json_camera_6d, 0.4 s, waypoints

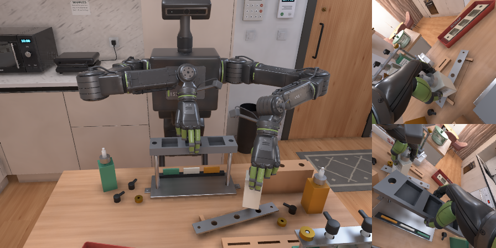R 22 64 881, 0 88 48, 6 48 -87, 61, tips 15 9 124, 23 84 125, 7 84 125, -10 43 56, -22 42 51. L 206 166 803, -1 88 48, 26 -46 85, 44, tips 15 -16 124, 24 -74 125, 7 -75 125, -10 -43 56, -22 -42 50. Base. Camera 664, 0 -88 -47
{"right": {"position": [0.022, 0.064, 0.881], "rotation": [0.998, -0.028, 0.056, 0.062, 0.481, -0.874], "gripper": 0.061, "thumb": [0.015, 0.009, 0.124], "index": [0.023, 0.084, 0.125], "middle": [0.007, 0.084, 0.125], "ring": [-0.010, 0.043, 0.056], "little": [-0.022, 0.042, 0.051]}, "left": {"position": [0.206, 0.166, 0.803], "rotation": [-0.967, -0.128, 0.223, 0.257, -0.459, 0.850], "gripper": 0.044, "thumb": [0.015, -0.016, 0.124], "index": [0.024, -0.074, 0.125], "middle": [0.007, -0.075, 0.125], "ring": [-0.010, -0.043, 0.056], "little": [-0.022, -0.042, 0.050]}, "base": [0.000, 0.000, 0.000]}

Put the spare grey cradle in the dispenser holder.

{"right": {"position": [0.022, 0.149, 0.927], "rotation": [0.998, -0.029, 0.056, 0.062, 0.484, -0.873], "gripper": 0.046, "thumb": [0.016, 0.030, 0.122], "index": [0.023, 0.073, 0.124], "middle": [0.006, 0.073, 0.123], "ring": [-0.010, 0.043, 0.056], "little": [-0.021, 0.041, 0.051]}, "left": {"position": [0.206, 0.166, 0.802], "rotation": [-0.966, -0.127, 0.223, 0.257, -0.460, 0.850], "gripper": 0.029, "thumb": [0.018, -0.039, 0.119], "index": [0.023, -0.063, 0.123], "middle": [0.006, -0.063, 0.122], "ring": [-0.011, -0.042, 0.056], "little": [-0.022, -0.042, 0.050]}, "base": [0.000, 0.000, 0.000]}
